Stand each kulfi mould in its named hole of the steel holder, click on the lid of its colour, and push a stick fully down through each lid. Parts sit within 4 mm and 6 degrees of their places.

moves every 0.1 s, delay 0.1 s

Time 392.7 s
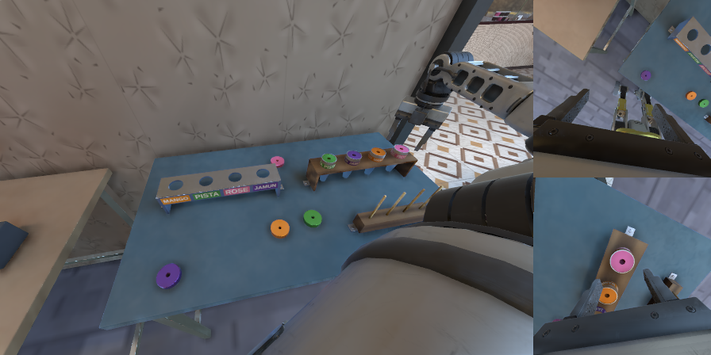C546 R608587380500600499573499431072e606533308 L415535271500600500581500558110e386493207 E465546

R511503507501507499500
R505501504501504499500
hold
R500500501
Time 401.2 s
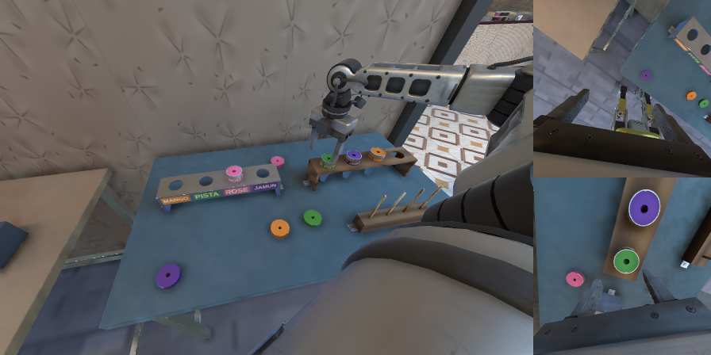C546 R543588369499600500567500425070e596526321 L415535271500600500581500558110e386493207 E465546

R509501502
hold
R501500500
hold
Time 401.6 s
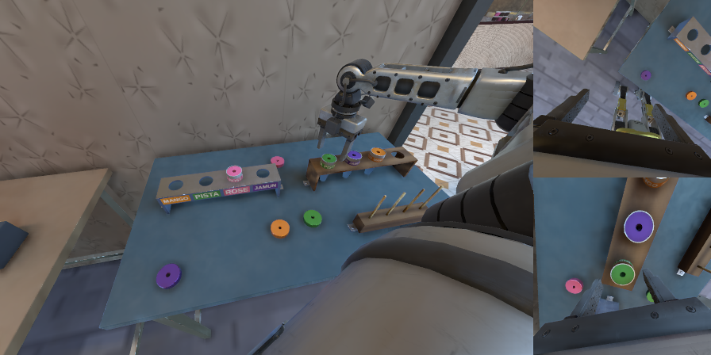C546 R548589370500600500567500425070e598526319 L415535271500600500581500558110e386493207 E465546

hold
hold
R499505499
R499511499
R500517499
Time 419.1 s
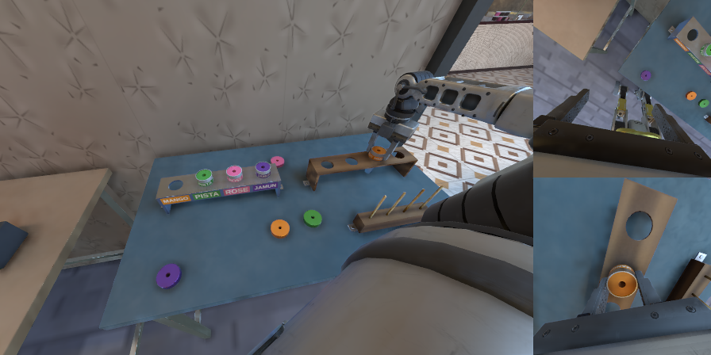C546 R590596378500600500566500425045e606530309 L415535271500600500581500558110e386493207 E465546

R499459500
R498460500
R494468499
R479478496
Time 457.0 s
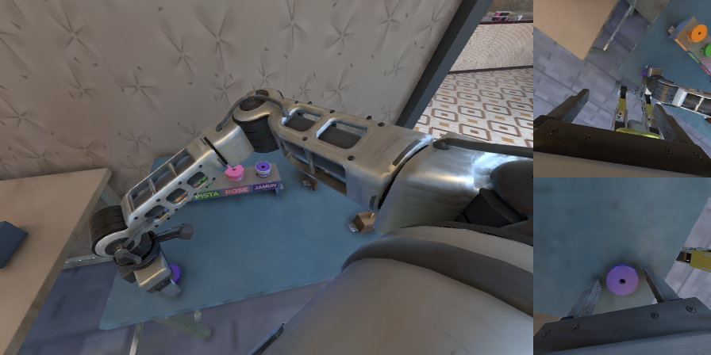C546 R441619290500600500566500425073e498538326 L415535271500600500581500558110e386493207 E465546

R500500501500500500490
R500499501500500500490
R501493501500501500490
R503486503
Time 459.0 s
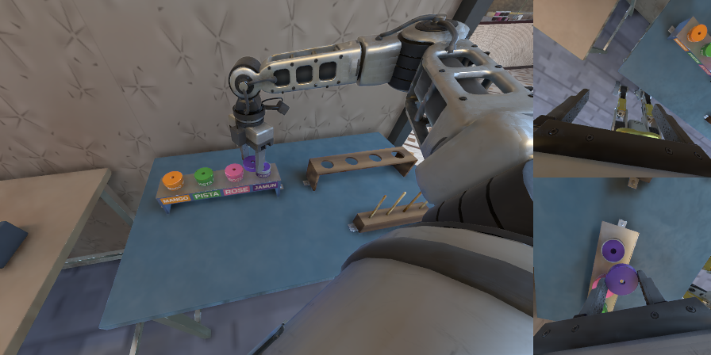C546 R491583353499600500566500425052e561517340 L415535271500600500581500558110e386494207 E465546

R510512512
R503510505
R500506501
hold
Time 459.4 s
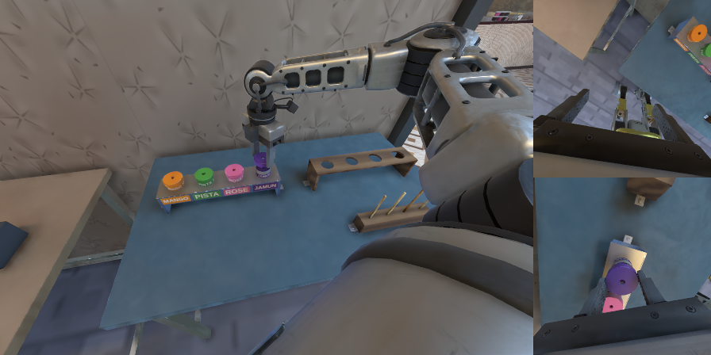C546 R496588359500600500566500425052e564520340 L415535271500600500581500558110e386494207 E465546

hold
hold
hold
R500505500
R500511499
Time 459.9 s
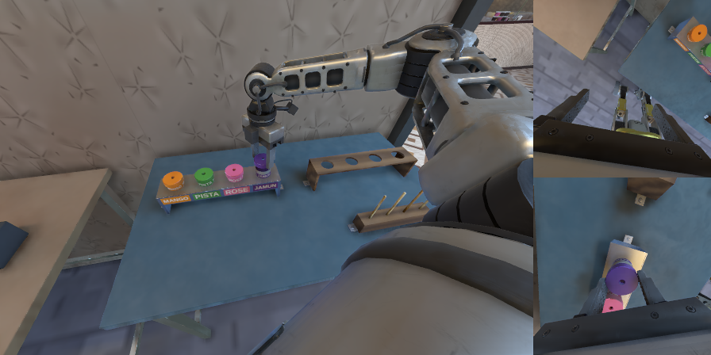C546 R496588359500600500566500425052e564520340 L415535271500600500581500558110e386494207 E465546

R500514499
R499512500
R500509500
R500506500500499500515
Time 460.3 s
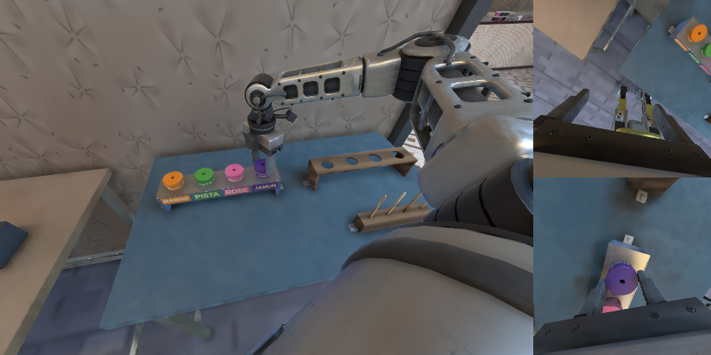C546 R496594359500600500566500425052e563522340 L415535271500600500581500558110e386494207 E465546

hold
R500501500500500500500
hold
R500499500
R500495500
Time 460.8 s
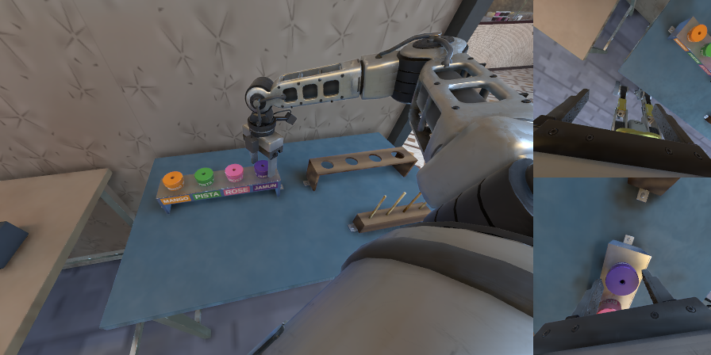C546 R496595359500600500566500425067e563522340 L415535271500600500581500558110e386494207 E465546

R500490501
R500488501
R500489500
hold
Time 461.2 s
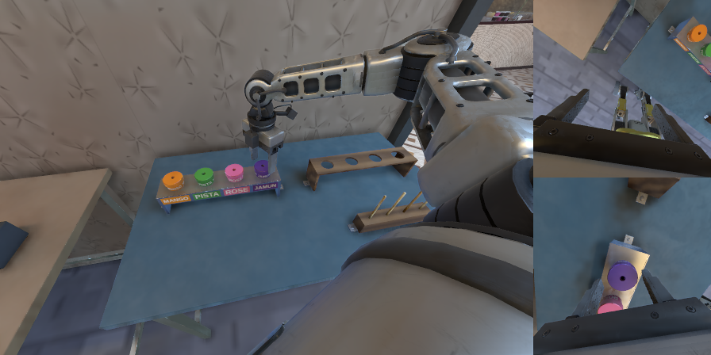C546 R496591359500600500566500425067e564521340 L415535271500600500581500558110e386494207 E465546

R500500500
R500501500500500500460
R500501500500500500460
R500500500500500500460
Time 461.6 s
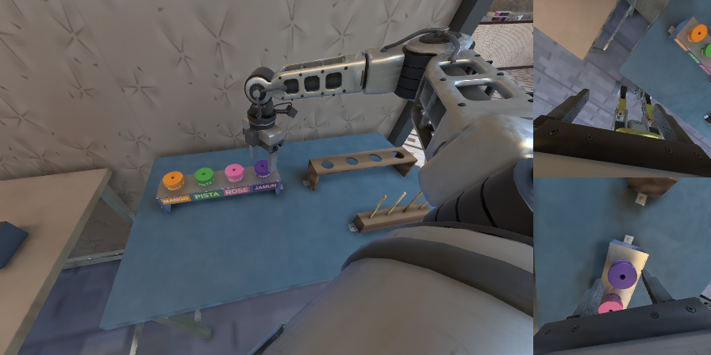C546 R496590359500600500566500425050e564521340 L415535271500600500581500558110e386494207 E465546

hold
R500501500
R500505500
R500509500
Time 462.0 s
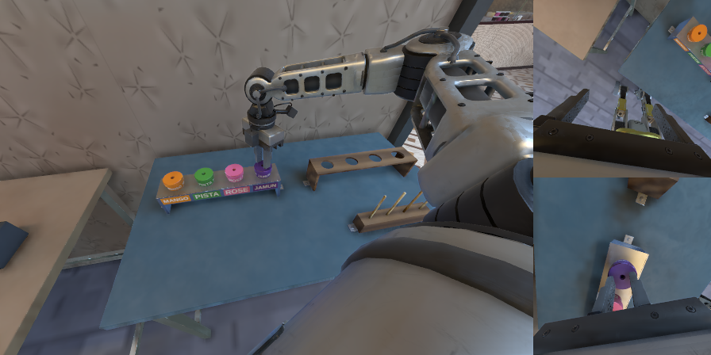C546 R496591359500600500566500425026e564521340 L415535271500600500581500558110e386494207 E465546

R500507500
hold
hold
R500509500
R500513500
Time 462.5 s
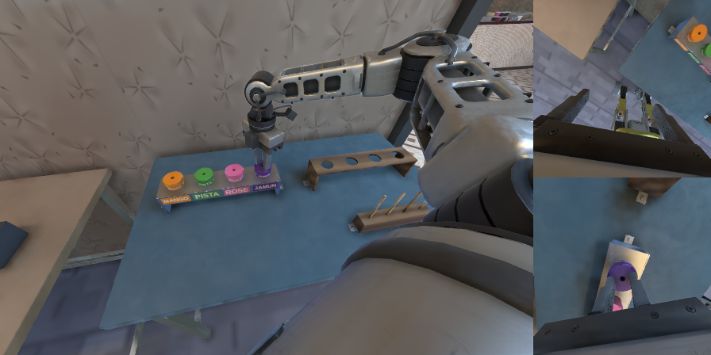C546 R496592359500600500566500425026e564522340 L415535272500600500581500558110e386494207 E465546

R501518500
R500521500
R501522500
hold
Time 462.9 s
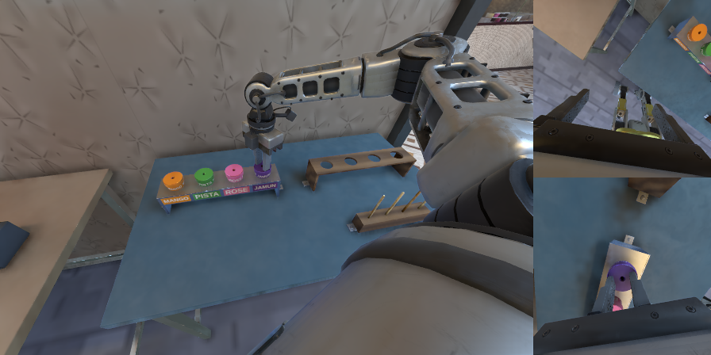C546 R495592360500600501566501425026e563522341 L415535272500600500581500558110e386494208 E465546

hold
R501514500
R500506500
R500499500
R501493500
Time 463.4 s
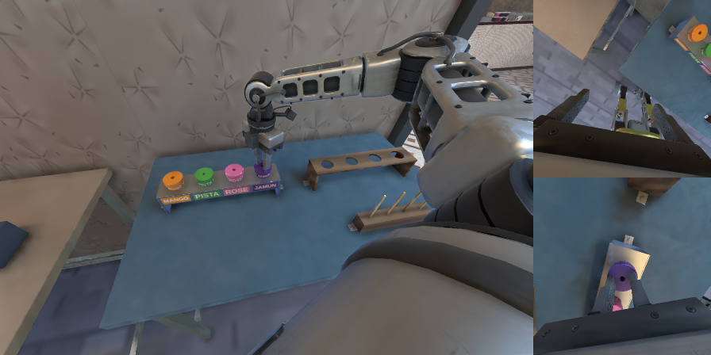C546 R496592359500600500566500425026e563522340 L415535271500600500581500558110e386494207 E465546

R505487498
R512485494
R527487487e528494489
R541489481500500500510
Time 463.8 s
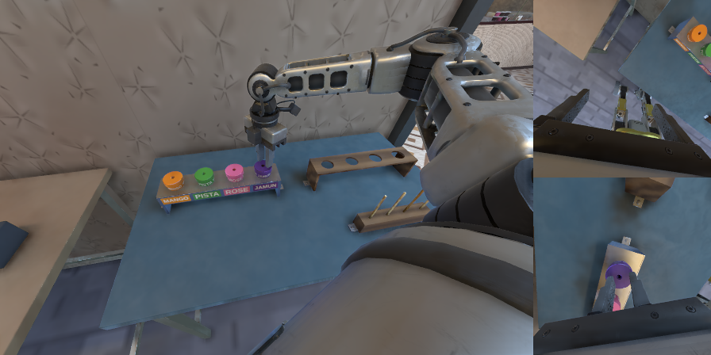C546 R498588358500600500566500425026e567521339 L415535271500600500581500558110e386494207 E465546

R552492476
R558494474
R560496473
R561497473
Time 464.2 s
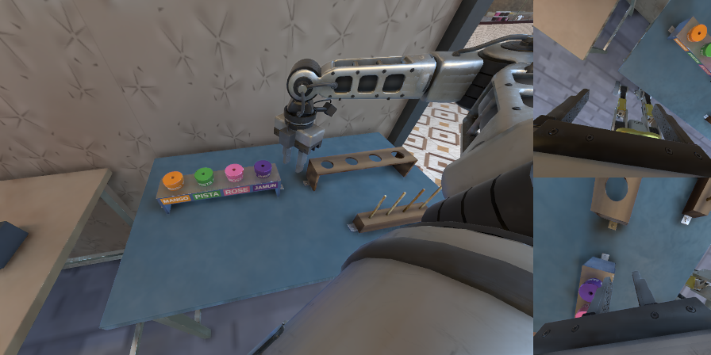C546 R520584348500600500566501425036e589523327 L415535271500600500581500558110e386494207 E465546

R561498472
R560498472e540525435
R559498474e530528432
R555497475e521523433
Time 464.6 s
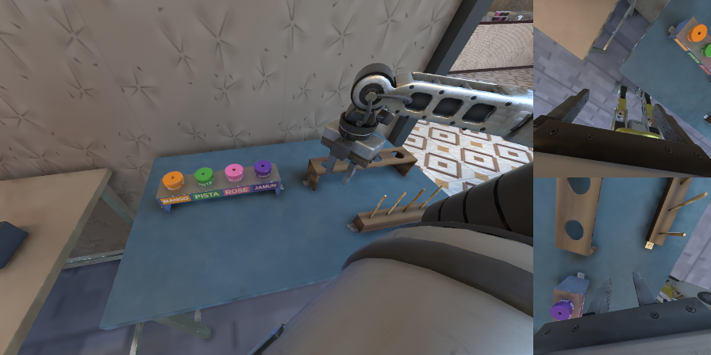C546 R546582336499600501566501425036e610532302 L415535271500600500581500558110e386494207 E465546

R546498479e513507444
R536499484e508499456
R524499490e504496471
R515499494e502495483
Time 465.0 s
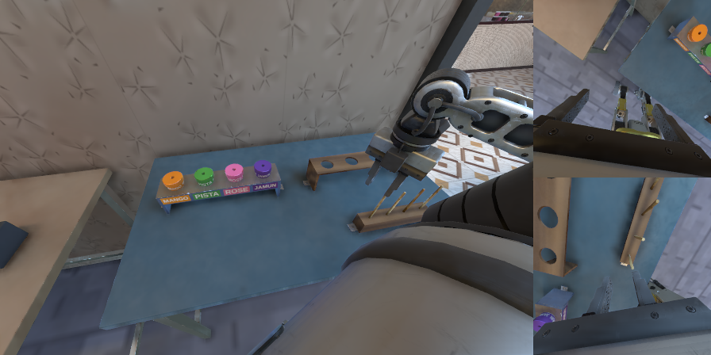C546 R566581327499600500566501425036e617538277 L415535271500600500581500558110e386494207 E465546

R507500497
hold
hold
hold
hold
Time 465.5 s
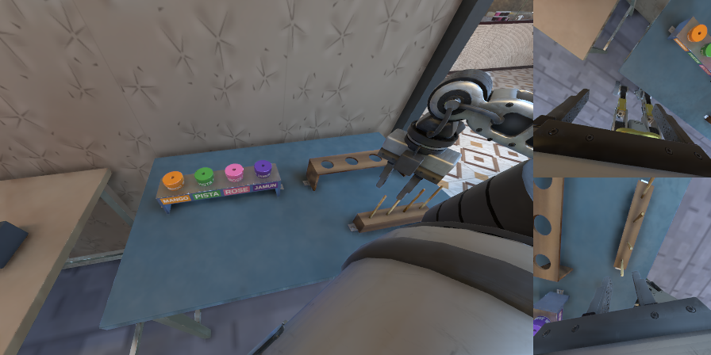C546 R570581326500600500566500425036e617536272 L415535271500600500581500558110e386493207 E465546

R500505500
R499511500
R499520500
R499527499
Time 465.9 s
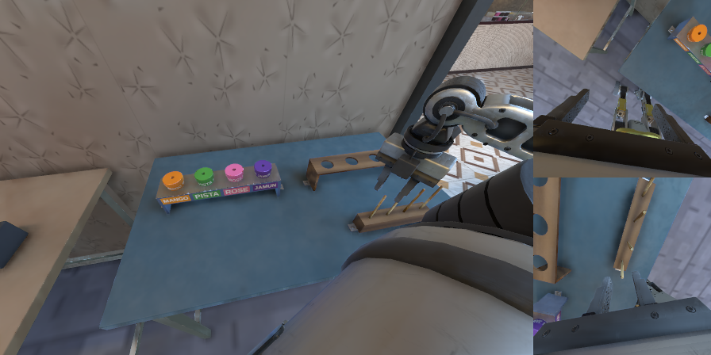C546 R570585326500600500566500425036e617536272 L415535271500600500581500558110e386494207 E465546

R500527499e500500498
R500523500e499502501
R500517501e500503500
R500510500500500500464e499501502
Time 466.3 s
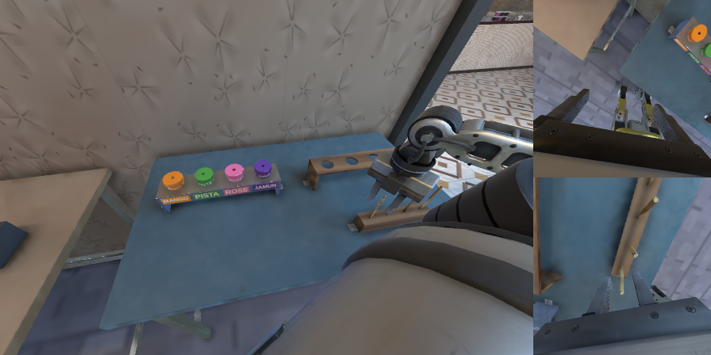C546 R569596325500600500566500425036e617536271 L415535271500600500581500558110e386494207 E465546

R499504500
R500501500
hold
R500499500
R500493500
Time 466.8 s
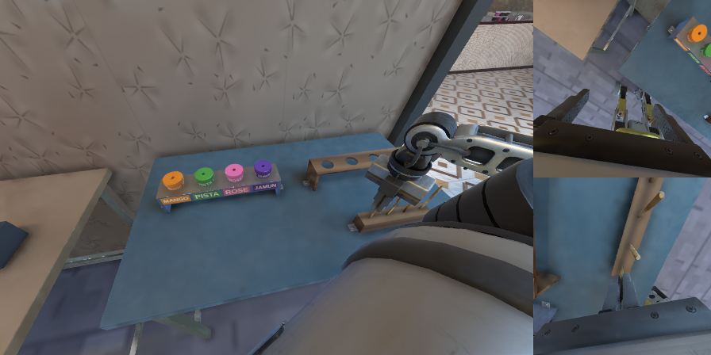C546 R569598325500600500566500425005e617536272 L415535271500600500581500558110e386494207 E465546

R500484500
R500475500
R497470500e501502501
R486473502e499501516
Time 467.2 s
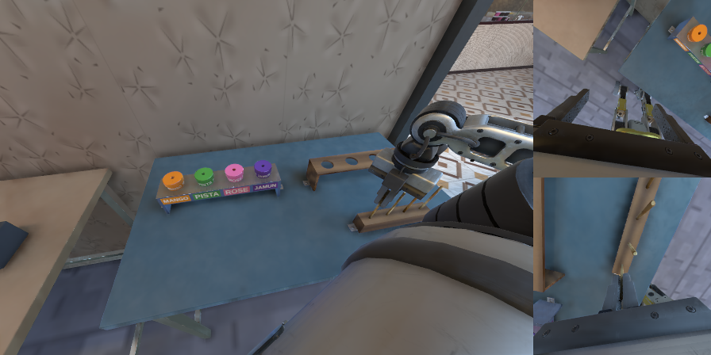C546 R569591326500600500566500425005e617536271 L415535271500600500581500558110e386494207 E465546

R473479505e498499531
R458484508
R446486510
R440488510
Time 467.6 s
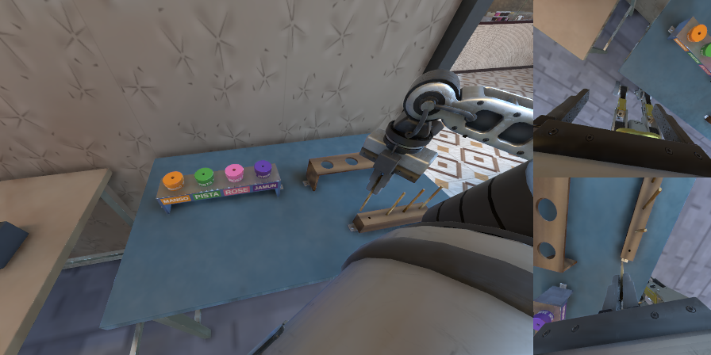C546 R558581327500600500566500425005e615535285 L415535271500600500581500558110e386494207 E465546

R439490511
R439491511
R438492511
R438492511
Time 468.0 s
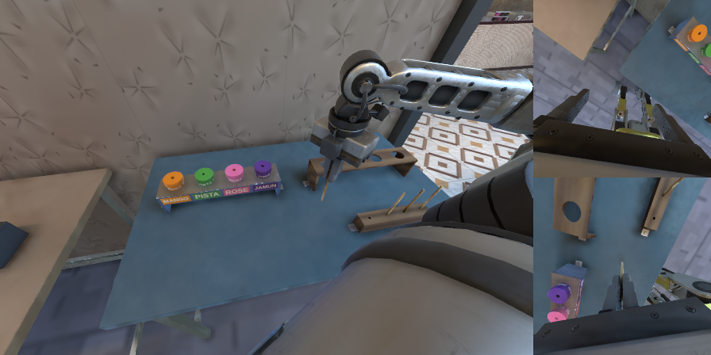C546 R532576332501600500566499425005e601527315 L415535271500600500581500558110e386494207 E465546

R438491511e444483543
R438491511e441482535
R438491511
R438491511
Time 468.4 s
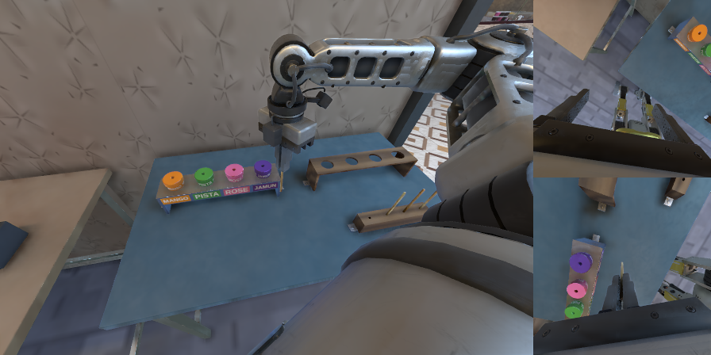C546 R505572336501600500566499425005e576519335 L415535271500600500581500558110e386494207 E465546

R438492511
R438492511
R438492512
R438492512
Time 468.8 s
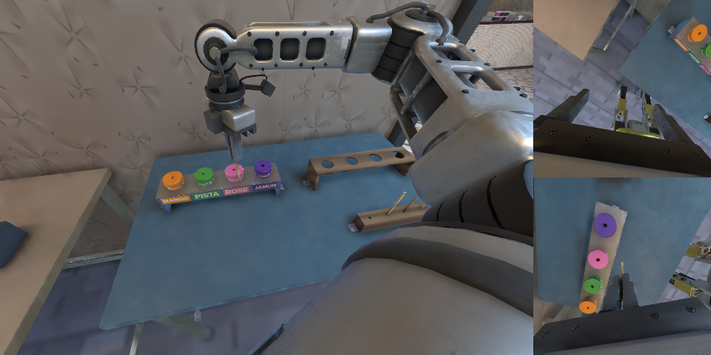C546 R477568341501600499566499425005e549515342 L415535271500600500581500558110e386493207 E465546

R439492511
R442493511
R446496511
R456500510
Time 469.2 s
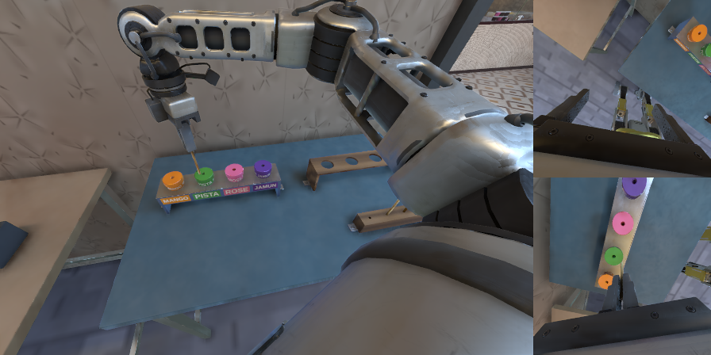C546 R451565345501600499566499425005e522513339 L415535271500600500581500558110e386493207 E465546

R467504508
R480507506
R491507504
R497505502
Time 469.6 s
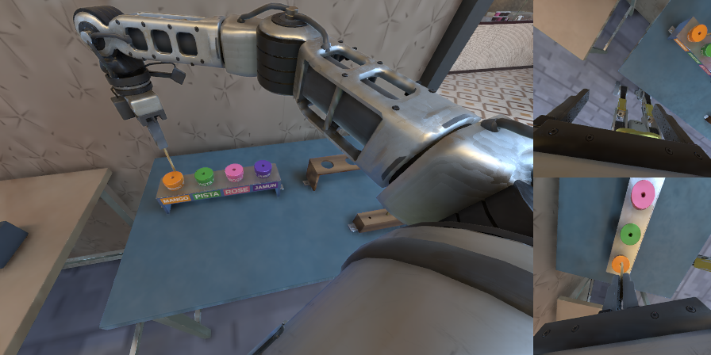C546 R435566348500600500566500425005e505516331 L415535271500600500581500558110e386493207 E465546

hold
hold
hold
hold
R498501498
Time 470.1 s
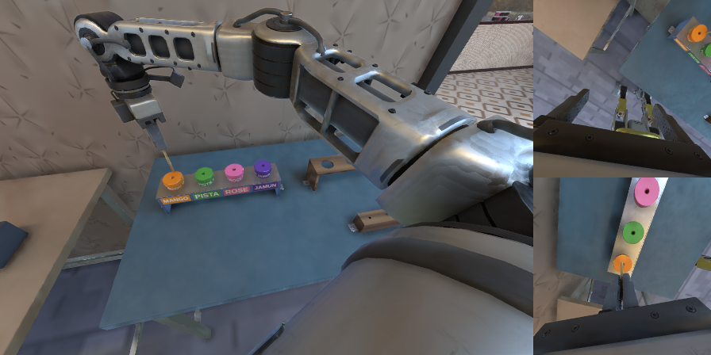C546 R434567348500600500566500425005e505516331 L415535271500600500581500558110e386494207 E465546

R495502496
R495505496
R496508497
R498511499
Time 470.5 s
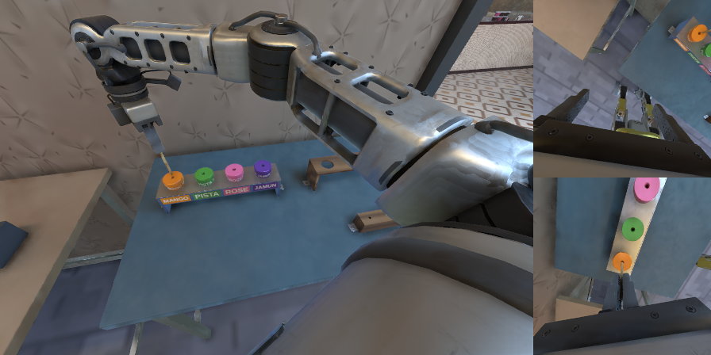C546 R433569346500600500566500425005e503517330 L415535271500600500581500558110e386494207 E465546

R500514499
R500521500
R500527500
R500532500
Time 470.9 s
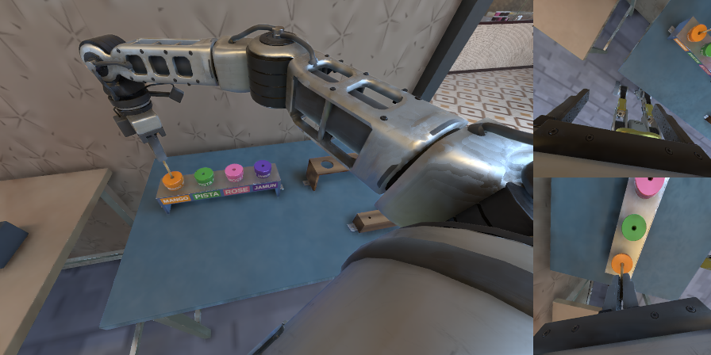C546 R432576346500600500566500425005e503520331 L415535271500600500581500558110e386494207 E465546

R500533500
R500527500
R500520500
R500511500
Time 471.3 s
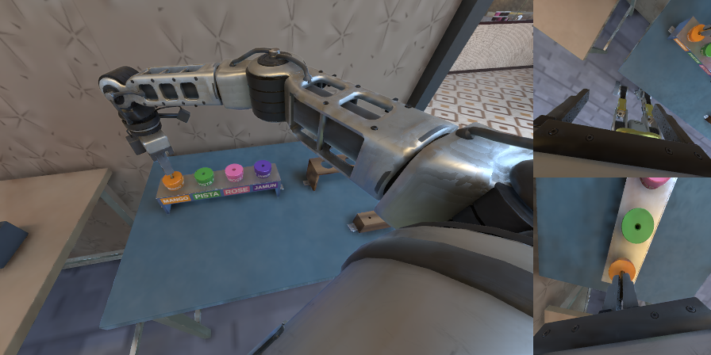C546 R432587346500600500566500425005e502526331 L415535271500600500581500558110e386494207 E465546

R500509500
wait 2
R500506500
R500503500500500500531
R500502500
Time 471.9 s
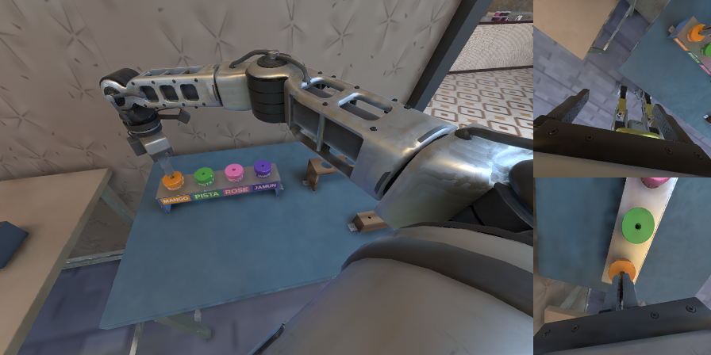C546 R432587346500600500566500425005e502526331 L415535271500600500581500558110e386494207 E465546

hold
hold
R500498500
R500492500
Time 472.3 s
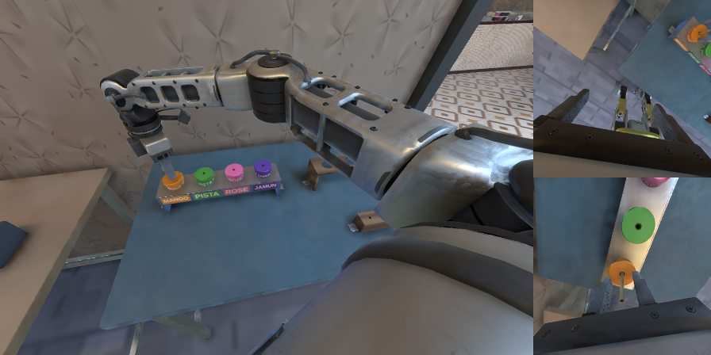C546 R432588346500600500566500425036e503526331 L415535271500600500581500558110e386493207 E465546

R501482500
R502468500
R504457500e504474500
R507450499
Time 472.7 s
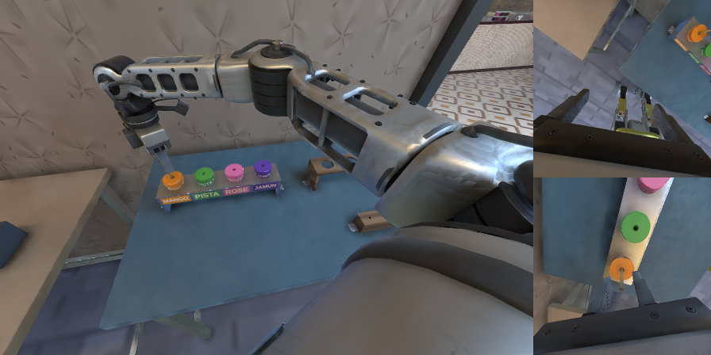C546 R433580346500600500566500425036e504522331 L415535271500600500581500558110e386493207 E465546

R511450498
R516455498
R520462497
R525471497
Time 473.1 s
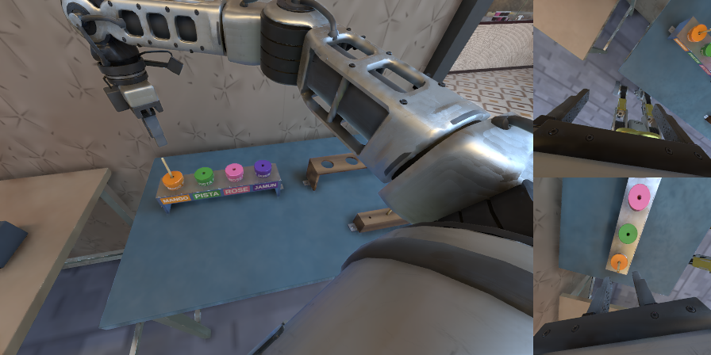C546 R438558346500600501566501425036e508510332 L415535271500600500581500558110e386493207 E465546

R529480497
R534489496
R538496495
R544504494
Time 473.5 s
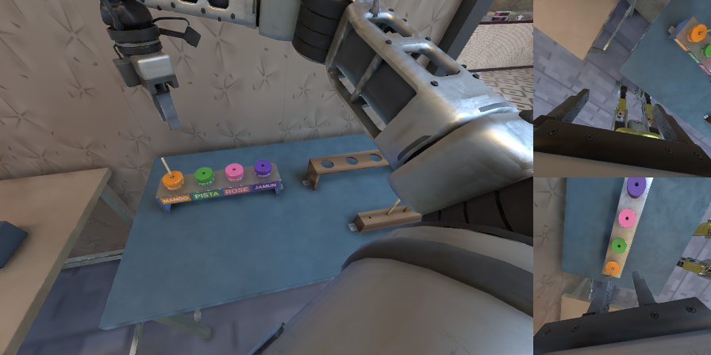C546 R450549344500600501566501425036e521505336 L415535271500600500581500558110e386493207 E465546

R550511494
R556514493
R559516493
R561516492
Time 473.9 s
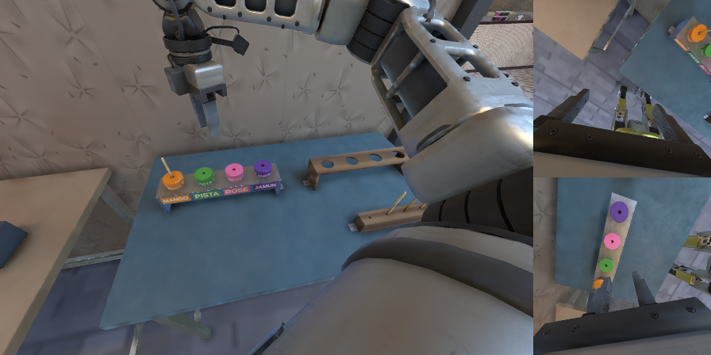C546 R472552341499600501566501425036e544508340 L415535271500600500581500558110e386493207 E465546

R561516492
R561517492e561513484
R562517493
R561516493
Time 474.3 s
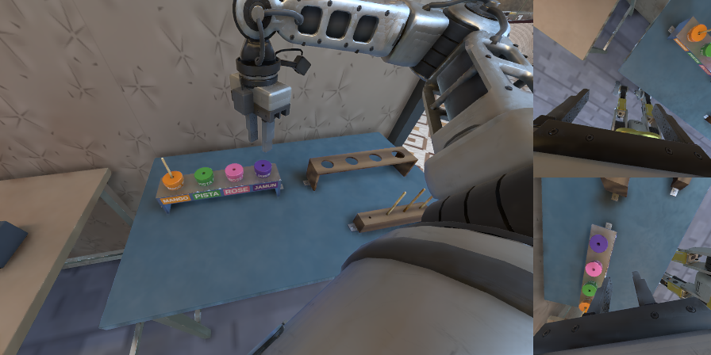C546 R499559338499600501566501425036e571514337 L415535271500600500581500558110e386493207 E465546

R561516493
R561516493
R562516492
R562516492
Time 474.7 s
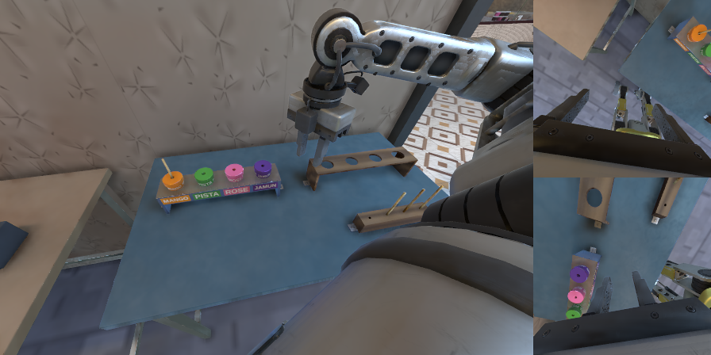C546 R529567335499600500566501425036e601526315 L415535271500600500581500558110e386494207 E465546

R561516492
R561516493e528522437
R560516493e521516437
R558516493e514506440
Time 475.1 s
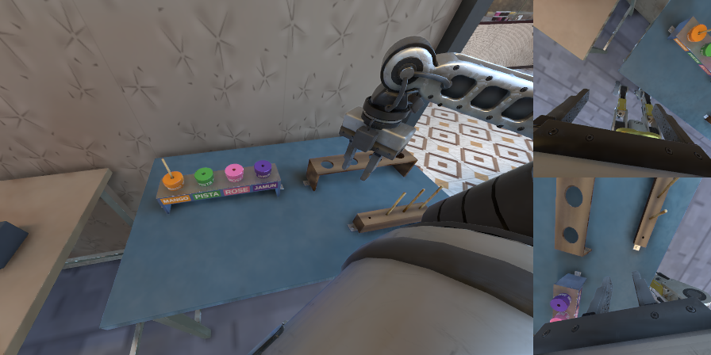C546 R552574332500600500566501425036e613533295 L415535271500600500581500558110e386494207 E465546

R555514493e508502446
R545510494e504494457
R533508496e502490471
R522506498
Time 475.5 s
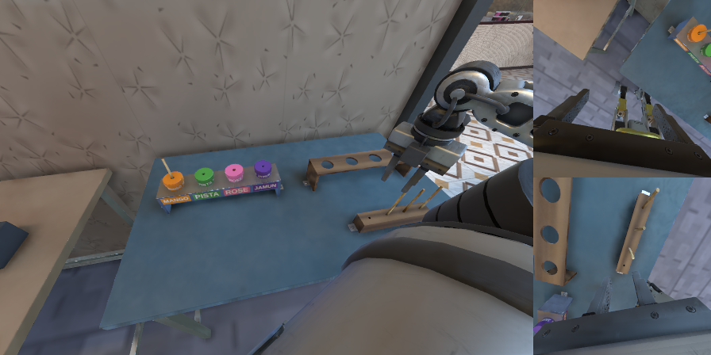C546 R575580329499600500566500425036e617534271 L415535271500600500581500558110e386494207 E465546

R514504499
R507501499
hold
hold
